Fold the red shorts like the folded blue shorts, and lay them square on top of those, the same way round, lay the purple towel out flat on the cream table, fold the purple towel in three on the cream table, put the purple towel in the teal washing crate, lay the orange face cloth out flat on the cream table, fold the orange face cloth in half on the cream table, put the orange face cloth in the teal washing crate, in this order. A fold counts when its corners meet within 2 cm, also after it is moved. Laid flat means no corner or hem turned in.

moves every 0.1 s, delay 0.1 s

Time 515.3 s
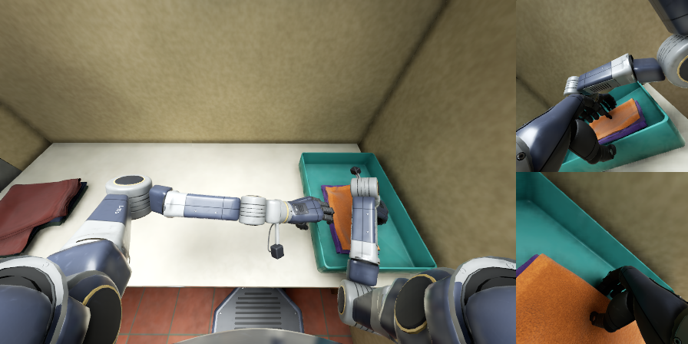C553 R602666320494600500600506499042t515519624i521575625m504575625r487576621l472578609e557635247 L542635299547588507413548488058t515490624i521417625m504417625r487416622l472415609e418596302 E500552

hold
hold
hold
Rt501500499
hold
hold
hold
hold
hold
hold
hold
Rt500500501
hold
hold
hold
Rt500500499
hold
hold
hold
hold
hold
Rt499500500
hold
hold
hold
hold
Rt500501501
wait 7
Rt500500499
hold
hold
Re505499500
Rt501500500
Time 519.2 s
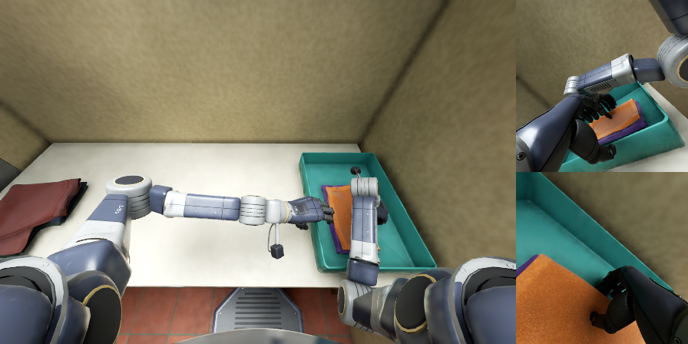C553 R602666320494600500600506499042t515519624i521575625m504575625r487576621l472578609e557635247 L542635299547588507413548488058t515490624i521417625m504417625r487416622l472415609e418596302 E500552

Re510499499
Re514498498
Re513498498
Re513497498
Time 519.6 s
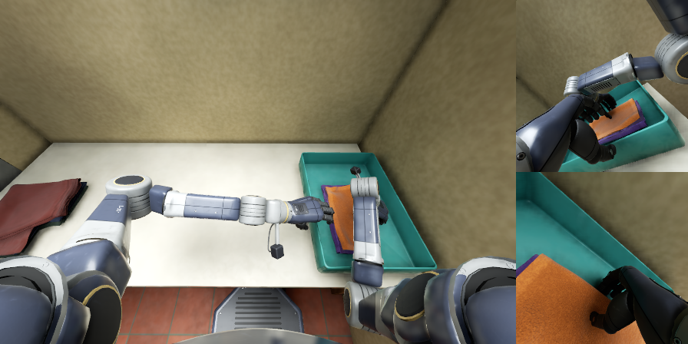C553 R602666320495600499600505499042t515518624i521575625m504575625r487576621l472578609e562634245 L542635299547588507413548488058t515490624i521417625m504417625r487416622l472415609e418596302 E500552

Re514497498
Re515496498
Rt500502500i500499500m500498500r500498500l500497500e516496499
R498500499500500498500t500504500i500496500m500495500r500495500l500495500
